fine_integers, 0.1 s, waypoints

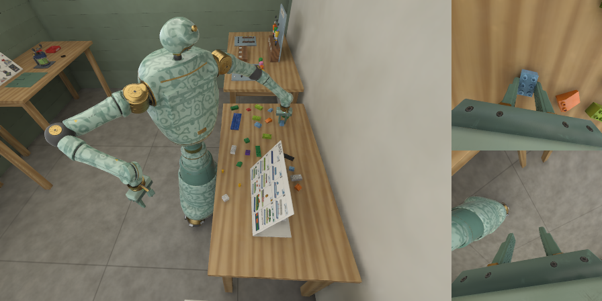R 282 -431 223, 1 -1 -100, 47 -88 1, 50. L 235 656 21, 2 0 -100, -76 -65 -1, 31. Base. Camera 900 -456 1087, -52 42 -74, 66 75 -3
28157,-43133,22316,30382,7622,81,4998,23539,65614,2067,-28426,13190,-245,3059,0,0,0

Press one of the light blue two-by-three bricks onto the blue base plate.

28174,-43121,22343,30417,7555,82,4998,23553,65508,5703,-28525,13053,-126,80,-89,-21,5
